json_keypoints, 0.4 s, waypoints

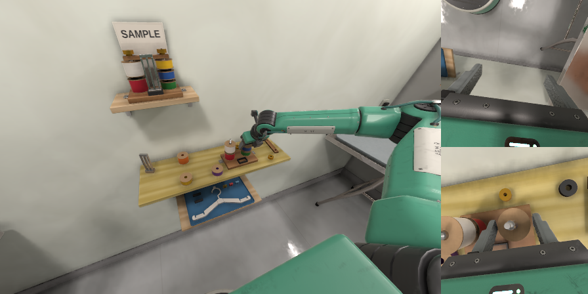R 624 -364 64, 50 1 -87, 1 -100 -1, 62. L 365 437 175, 0 0 -100, 0 100 0, 110. Base. Head -21 38. Camera 134 -31 511, 73 -29 -62, -36 -93 0
{"right": {"points": [563.5, -365.0, 168.3, 623.3, -322.5, 64.8, 623.7, -404.9, 64.0]}, "left": {"points": [365.3, 436.7, 295.0, 365.1, 501.7, 175.0, 365.1, 371.7, 175.0]}, "base": [0.0, 0.0, 0.000], "head": [-0.372, 0.668]}

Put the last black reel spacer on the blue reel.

{"right": {"points": [520.5, -381.0, 202.9, 580.9, -339.6, 99.3, 579.9, -421.9, 98.5]}, "left": {"points": [365.1, 436.7, 295.0, 365.0, 501.7, 175.0, 365.0, 371.7, 175.0]}, "base": [0.0, 0.2, 0.000], "head": [-0.371, 0.667]}
